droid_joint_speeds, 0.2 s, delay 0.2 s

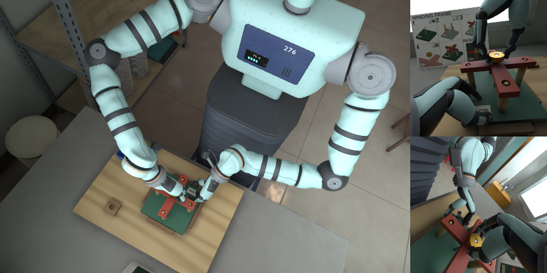R joints 66 47 -83 89 117 -47 -37, 446 -89 141, 0 -2 -100, 1 100 -2, 21, tips 12 23 104, 19 57 105, 3 56 104. L joints 35 21 -73 97 17 -75 146, 391 -49 63, 10 -58 -81, -93 -34 13, 18, tips 13 -18 104, 12 -61 105, 5 -37 63. Torso joints 338. Base. Camera 677 43 1041, -45 -14 -88, -46 88 10

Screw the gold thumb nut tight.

[-0.74, 0.03, 0.85, 0.55, -2.40, -0.93, 3.42, 0.92, 0.000, 0.000, 0.000, 0.000, 0.000, 0.000, 0.000, 0.000, 0.000, 0.00, 0.00, 0.00, 0.01, 0.00, -0.01, 0.00, 0.75, 0.000, 0.000, 0.000, 0.000, 0.000, 0.000, 0.000, 0.000, 0.000, -0.001, 0.000, 0.000, 0.00]
